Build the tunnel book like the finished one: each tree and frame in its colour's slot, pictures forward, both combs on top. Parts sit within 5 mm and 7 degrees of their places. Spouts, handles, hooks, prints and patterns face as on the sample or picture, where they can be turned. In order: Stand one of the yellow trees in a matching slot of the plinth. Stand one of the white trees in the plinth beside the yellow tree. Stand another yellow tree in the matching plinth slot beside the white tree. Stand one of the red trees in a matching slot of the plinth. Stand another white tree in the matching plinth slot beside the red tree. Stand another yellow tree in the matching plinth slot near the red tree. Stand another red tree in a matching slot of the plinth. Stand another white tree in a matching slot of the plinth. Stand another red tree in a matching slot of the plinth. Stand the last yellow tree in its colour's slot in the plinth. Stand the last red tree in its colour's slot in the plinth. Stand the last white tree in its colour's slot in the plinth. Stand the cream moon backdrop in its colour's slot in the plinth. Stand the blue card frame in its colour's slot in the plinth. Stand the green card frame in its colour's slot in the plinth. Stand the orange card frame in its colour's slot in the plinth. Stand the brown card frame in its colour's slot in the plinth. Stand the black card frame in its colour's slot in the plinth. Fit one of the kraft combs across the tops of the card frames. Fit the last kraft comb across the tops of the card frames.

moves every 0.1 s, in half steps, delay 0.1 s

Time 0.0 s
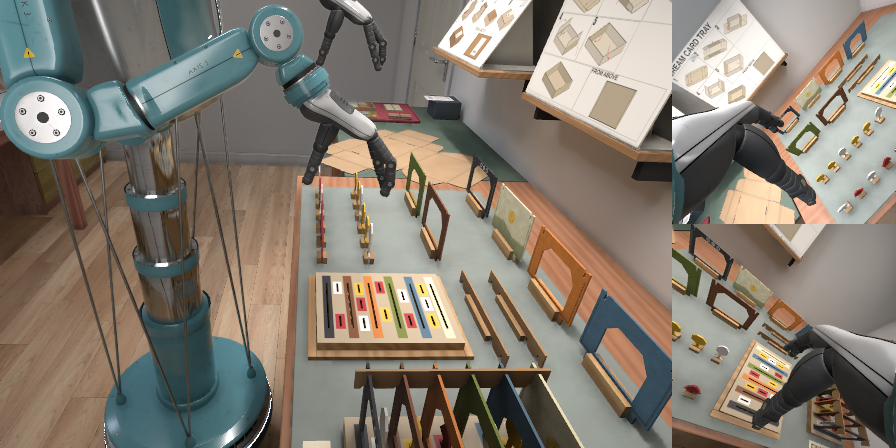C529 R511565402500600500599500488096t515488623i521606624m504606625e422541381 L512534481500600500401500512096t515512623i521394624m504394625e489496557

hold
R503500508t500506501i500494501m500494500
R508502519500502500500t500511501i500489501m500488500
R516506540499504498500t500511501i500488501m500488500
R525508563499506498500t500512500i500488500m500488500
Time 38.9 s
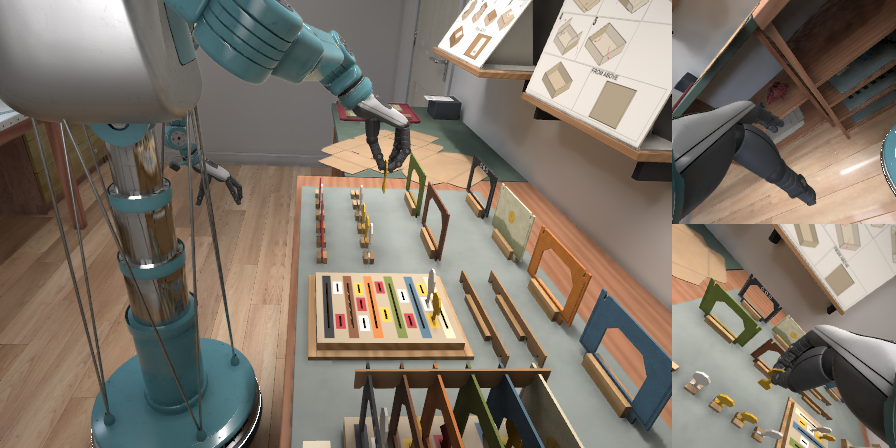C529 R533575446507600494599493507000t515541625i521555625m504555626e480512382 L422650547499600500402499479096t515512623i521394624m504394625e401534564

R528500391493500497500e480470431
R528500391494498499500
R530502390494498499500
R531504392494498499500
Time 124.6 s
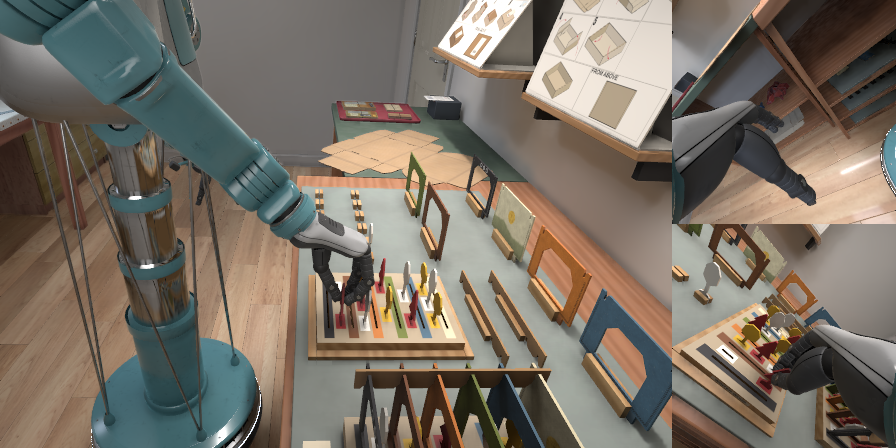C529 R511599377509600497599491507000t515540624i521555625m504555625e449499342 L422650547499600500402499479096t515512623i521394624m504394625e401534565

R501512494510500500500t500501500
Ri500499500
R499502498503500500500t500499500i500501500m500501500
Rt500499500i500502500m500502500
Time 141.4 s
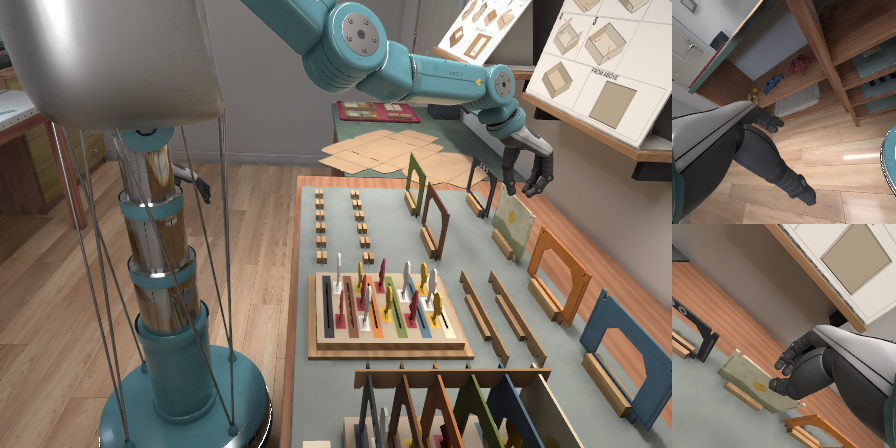C529 R598583443506600500600494505014t515532624i521562626m504562625e507520409 L401650541499600499416499446096t515512623i521394624m504394625e375534550

R500530500
R500518500
hold
hold
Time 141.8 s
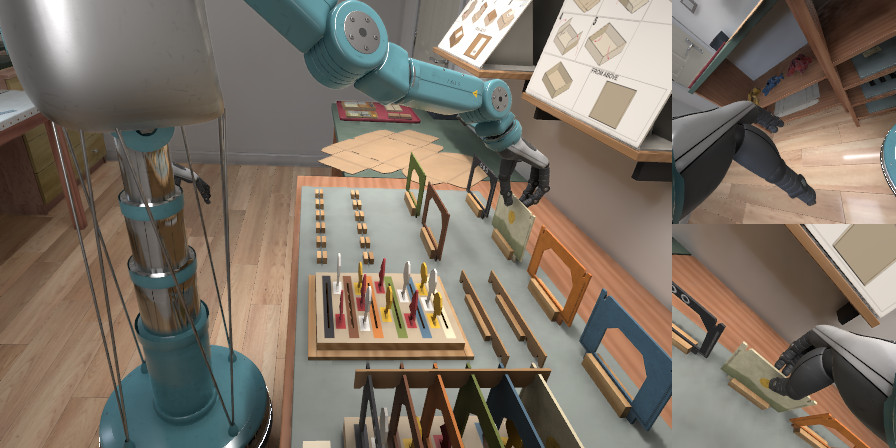C529 R598588443506600500600494505014t515532624i521562626m504562625e508519412 L401650541499600499416499446096t515512623i521394624m504394625e375534550

Rt500503500i500496500m500497500
Rt500505500i500494500m500495500
Rt500505500i500494500m500495500
Rt500505500i500493500m500495500
Rt500505500i500493500m500495500
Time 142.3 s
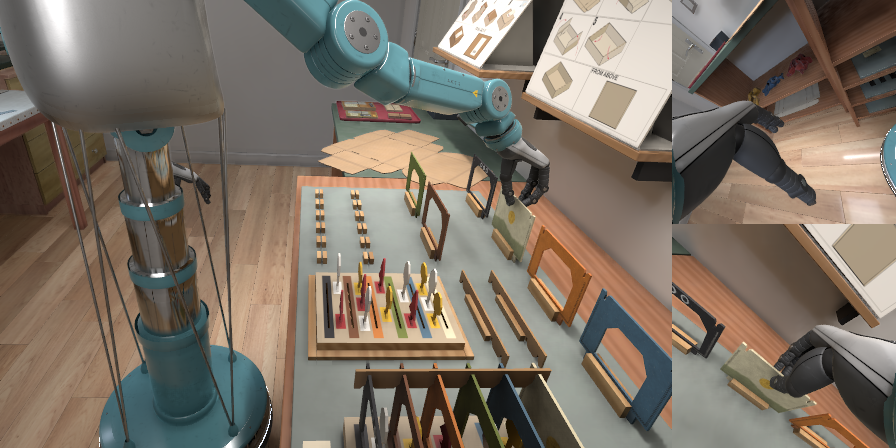C529 R598588443506600500600494505006t515536625i521557626m504558625e508519412 L401650541499600499416499446096t515512623i521394624m504394625e375534550

Rt500505500m500495500
Rt500501500m500499500
R500502500t500504498i500496498m500500499
Ri500498499
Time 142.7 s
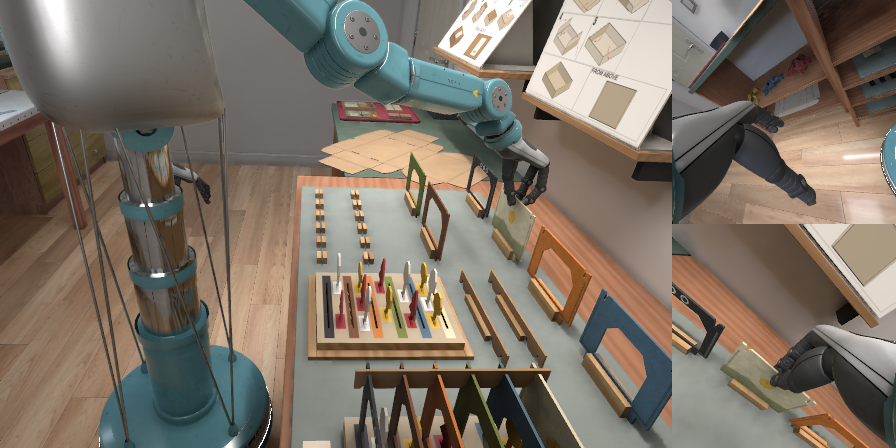C529 R598588443506600500600494505000t515537625i521552626m504553626e508519412 L400650541499600499416499446096t515512623i521394624m504394625e375534550

R500494500
R500486500
R500474500
R500468500
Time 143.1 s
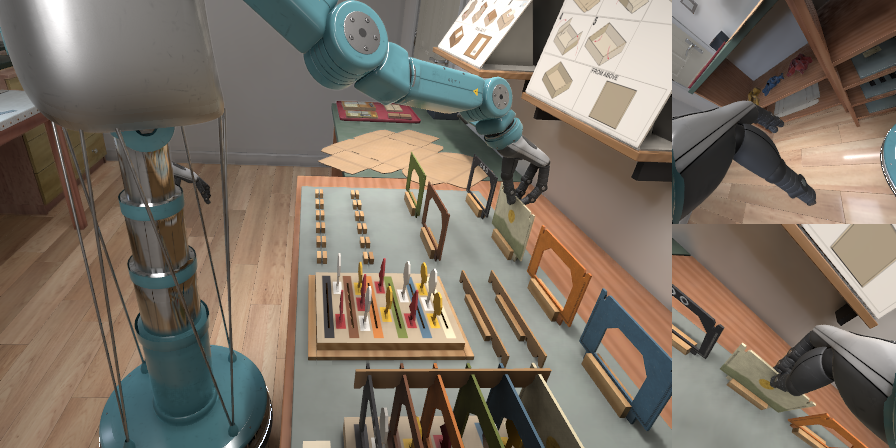C529 R598586443506600500600494505001t515536625i521550626m504554625e508519412 L401650541499600499416499446096t515512623i521394624m504394625e375534550

R500472500
R500480500
R500490500
R500496500
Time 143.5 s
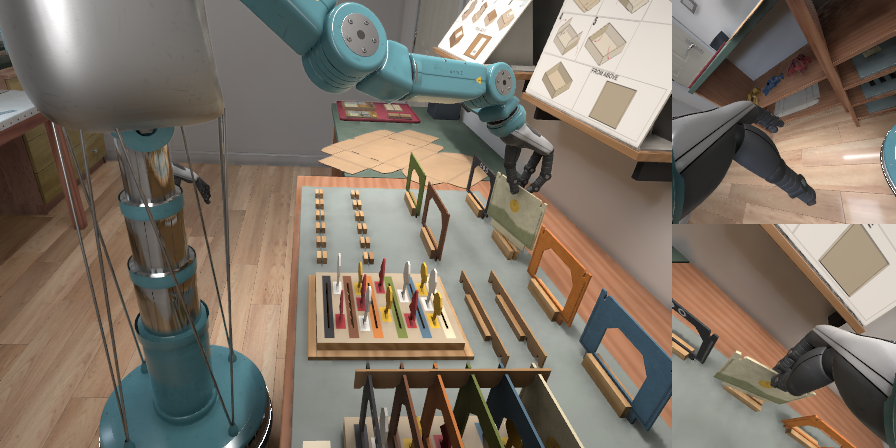C529 R598581443506600500600494505000t514537625i521550625m504554625e507520408 L401650541499600499416499446096t515512623i521394624m504394625e375534550

hold
hold
R500488500
R500472500t502505499i500501500m500498499
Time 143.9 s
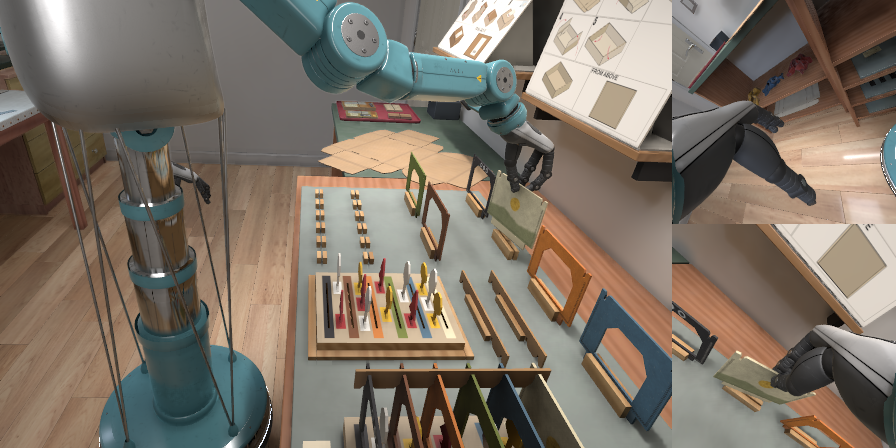C529 R598580443506600500600494505000t514537625i521550625m504554625e507520408 L401650541499600499416499446096t515512623i521394624m504394625e375534550

R499448498
R497428495e504492465
R482420478498502501500e499494447
R464426460498504501500
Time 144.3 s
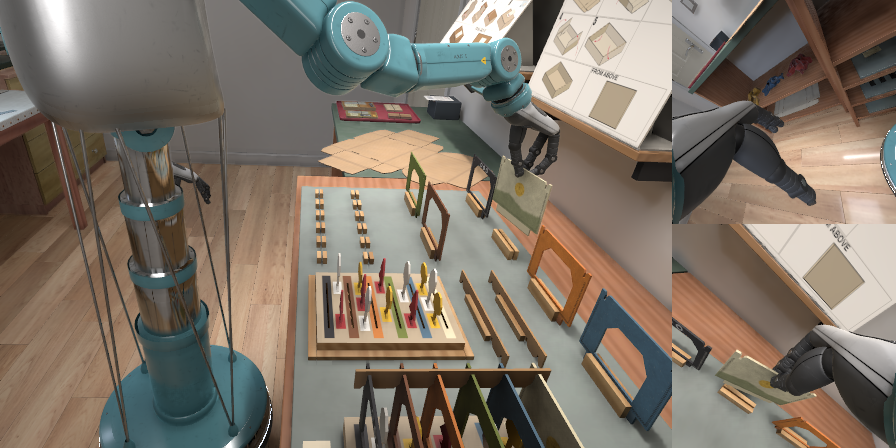C529 R598570443507600500600493505000t515536625i521550625m504554625e508519404 L401650541499600499416499446096t515512623i521394624m504394625e375534550

R447450440497508500500
R436478428497510500500
R431494421497510502500
R432500418497510502500
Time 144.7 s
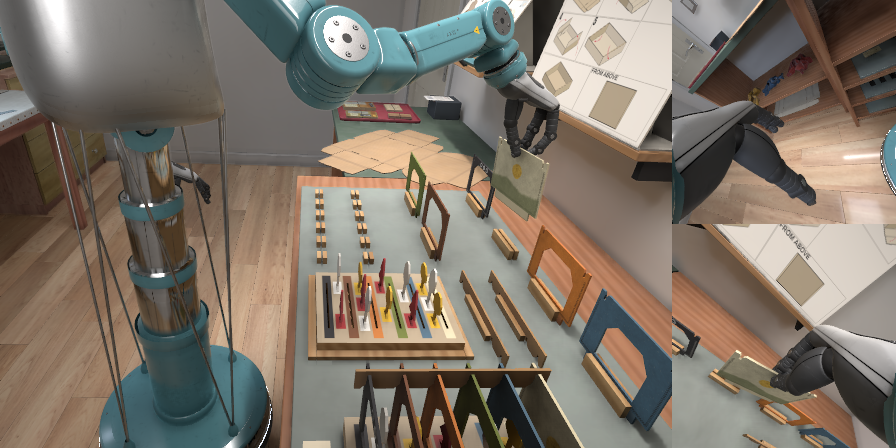C529 R588559431507600498600493500000t515536625i521550625m504554625e502521387 L401650541499600499416499446096t515512623i521394624m504394625e375534550

R432502418496510501500
R430502420496510501500
R430502420498510501500
R430502420498510501500
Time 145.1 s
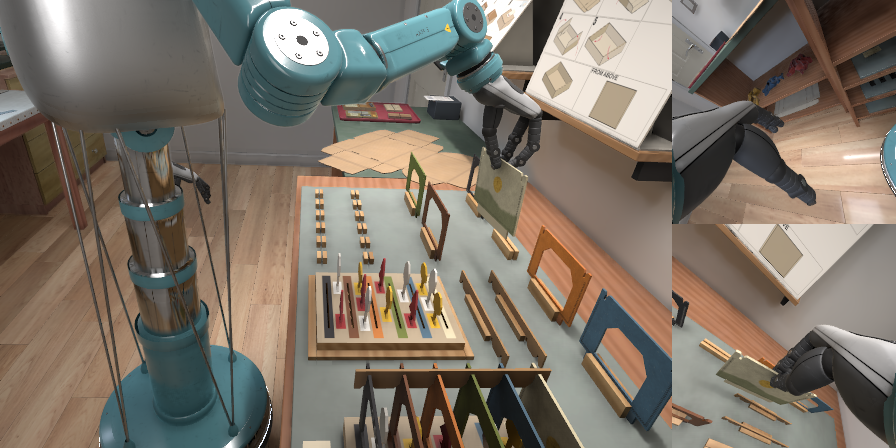C529 R573559414507600495600493493000t515536625i521550625m504554625e491520369 L401650541499600499416499446096t515512623i521394624m504394625e375534550

R431504421496510501500e436472430
R434512422496510501500
R443538430497508502500
R453564445497506502500
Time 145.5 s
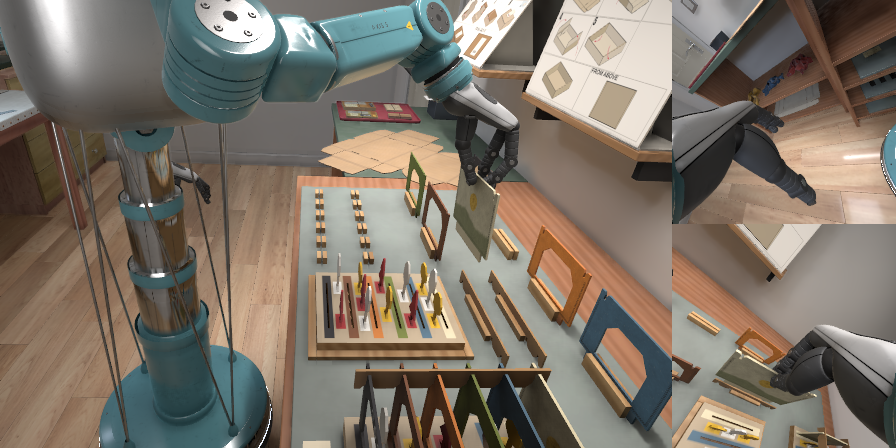C529 R559560397506600493599493486000t515536625i521550625m504554625e476515354 L401650541499600499416499446096t515512623i521394624m504394625e375534550

R472578468
R489580488
R498562497500502500500
R500538500
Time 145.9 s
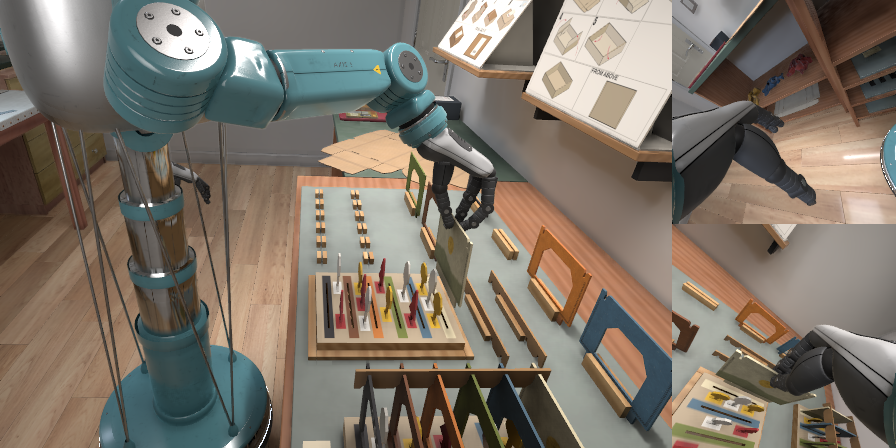C529 R552575389505600492598494484000t515536625i521550625m504554625e466519354 L400650541499600499416499446096t515512623i521394624m504394625e375534550

R500518500
hold
hold
hold
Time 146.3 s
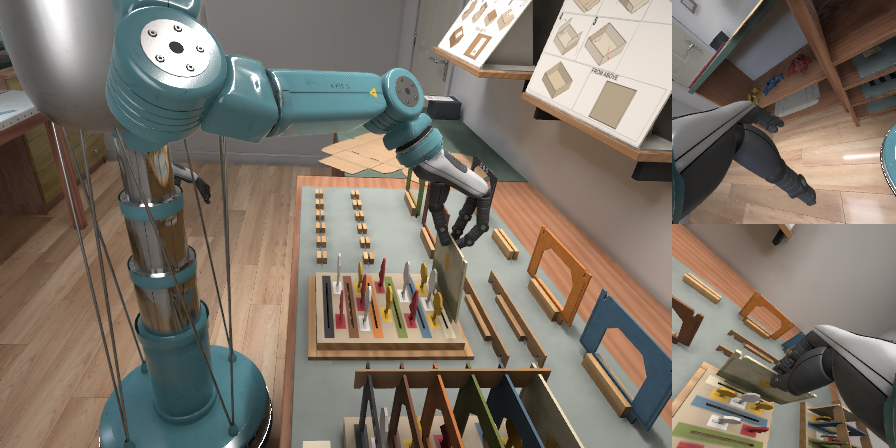C529 R552580389505600492598493483000t515536625i521550625m504554625e465521356 L401650541499600499416499446096t515512623i521394624m504394625e375534550

R500498500502494503500
R501496502503492508500
R502496499502494506500
hold
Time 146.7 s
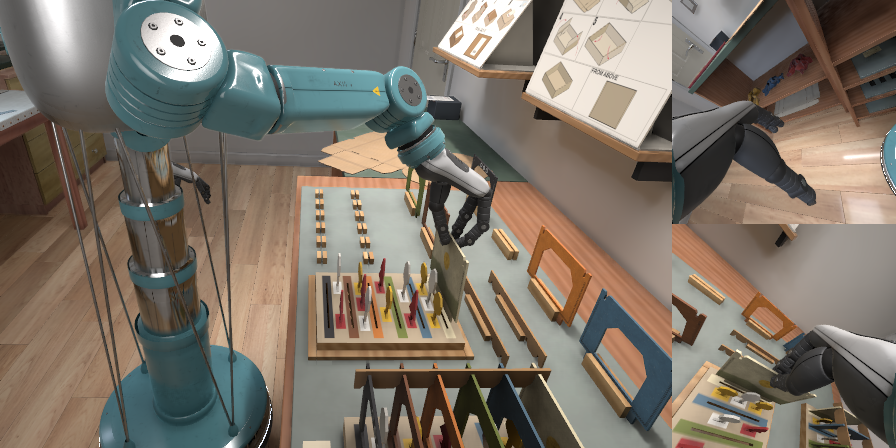C529 R552579389503600493599496486000t515536625i521550625m504554625e466520354 L400650541499600499416499446096t515512623i521394624m504394625e375534550

R500500500
hold
hold
hold
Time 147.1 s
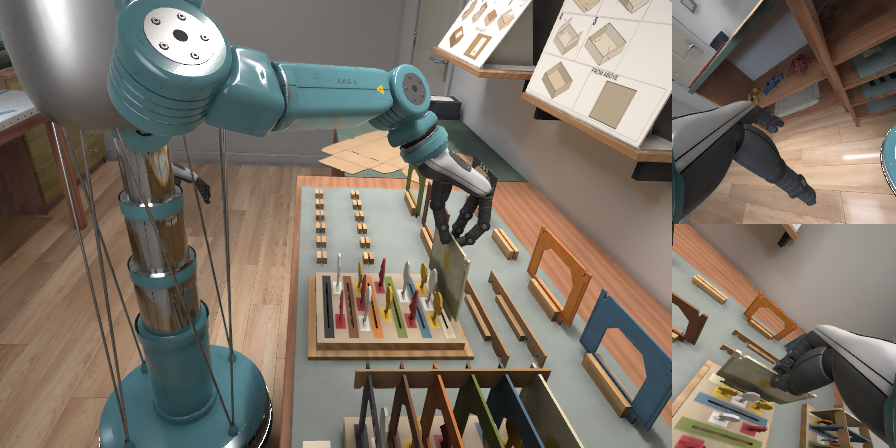C529 R552579389502600494599497487000t515536625i521550625m504554625e467519354 L401650541499600499416499446096t515512623i521394624m504394625e375534550

R500502500
R500504500
R500506500
R500506500
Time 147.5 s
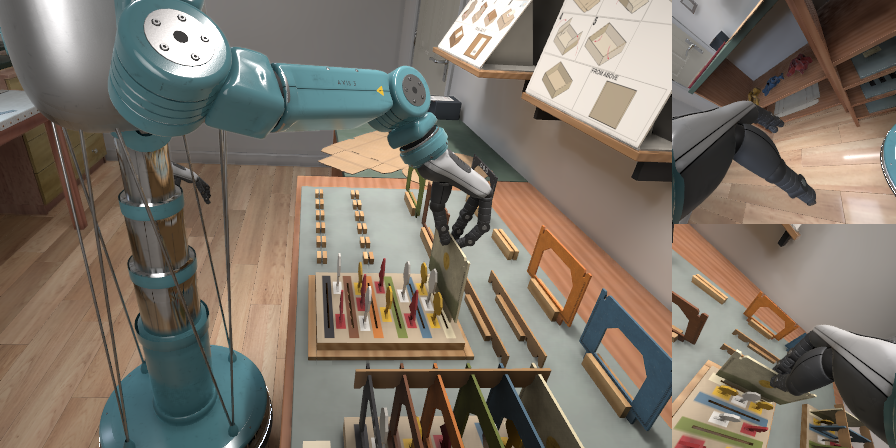C529 R552580389502600494599497487000t515536625i521550625m504554625e467519354 L401650541499600499416499446096t515512623i521394624m504394625e375534550

R500508500
R500508500
R500508500
R500506500
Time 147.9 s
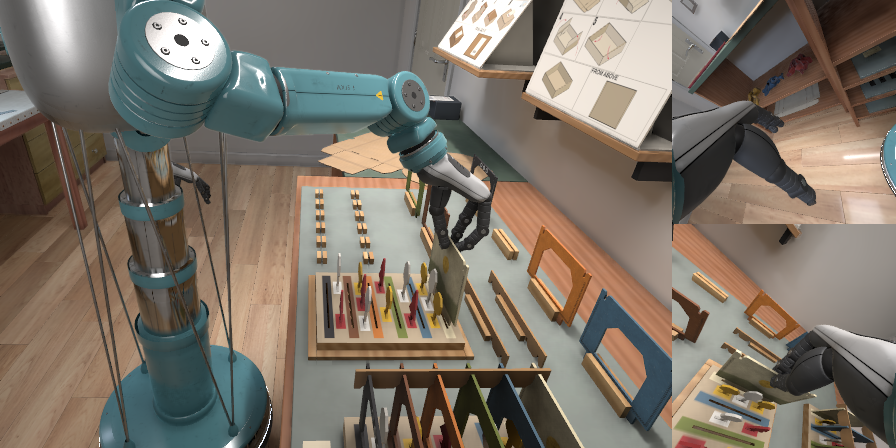C529 R552581389502600493599497487000t515536625i521550625m504554625e467520355 L401650541499600499416499446096t515512623i521394624m504394625e375534550

R500504503
R499504506
R499504506
R501502504503500500500
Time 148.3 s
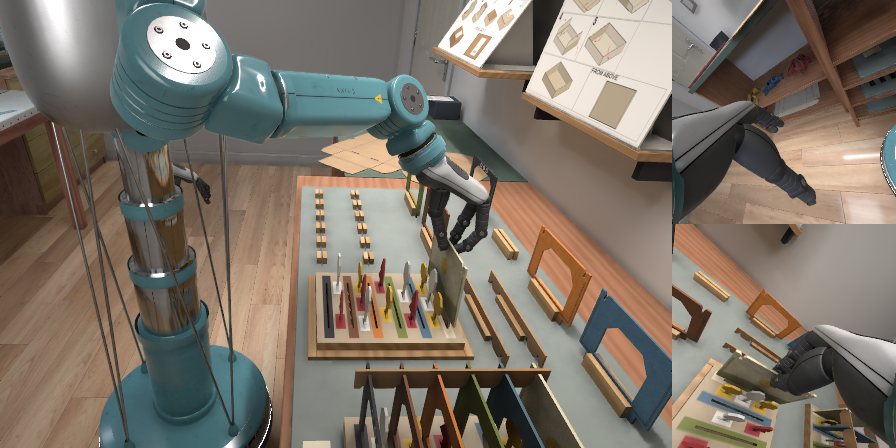C529 R552583390502600494599497487000t515536625i521550625m504554625e467521355 L401650541499600499416499446096t515512623i521394624m504394625e375534550

R500504497506500501500
R501506492507500500500e499490491
R500504493
hold
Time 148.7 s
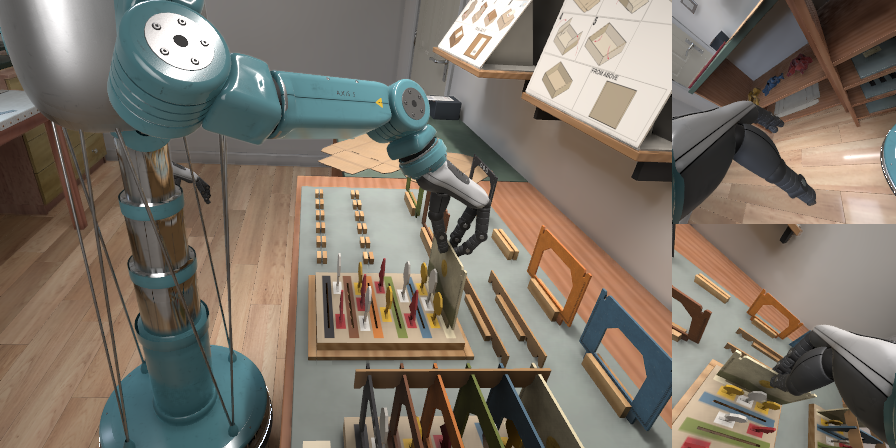C529 R552583389502600497599498487000t515536625i521550625m504554625e466520355 L401650541499600499416499446096t515512623i521394624m504394625e375534550

hold
R500500500
hold
R500492500
R500486500
